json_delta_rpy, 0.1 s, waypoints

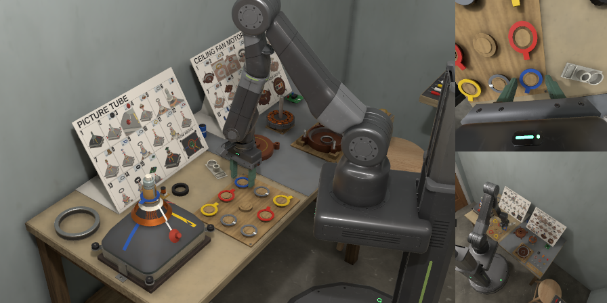R 406 -117 26, 0 0 -100, 86 -51 0, 59. Base. Camera 152 1361 1198, 16 -80 -58, -98 -20 0

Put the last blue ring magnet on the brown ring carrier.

{"arm": {"position": {"x": 0.1, "y": 0.5, "z": -4.0}}, "base": {"forward": -0.1, "left": 0.0, "turn_left": 0.0}}
